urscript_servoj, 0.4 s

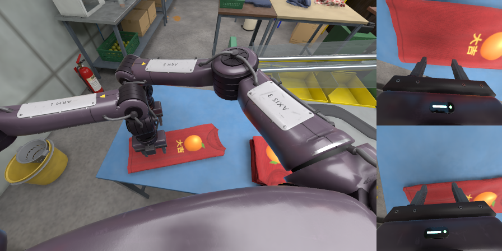R joints 90 -6 -104 58 -78 7 -24, 526 70 75, 0 -1 -100, -1 -100 1, 62. L joints 86 27 -97 112 -83 -7 173, 386 72 76, -1 -1 -100, -2 -100 1, 62. Torso joints 723. Base. Camera 131 -3 621, 54 -13 -83, -22 -98 1
servoj([1.5729, -0.1042, -1.8159, 1.0182, -1.3609, 0.1219, -0.4255]) # right
rq_move(112) # right
servoj([1.4947, 0.4775, -1.6973, 1.9534, -1.4458, -0.1252, 3.0272]) # left
rq_move(111) # left
set_torso([0.723])
set_base([0.000, 0.000, 0.0000])

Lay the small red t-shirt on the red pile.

servoj([1.5708, -0.1253, -1.8230, 0.9858, -1.3625, 0.1305, -0.4347]) # right
servoj([1.4930, 0.4912, -1.6980, 1.9542, -1.4395, -0.1252, 3.0123]) # left
set_base([-0.027, -0.070, -0.0029])
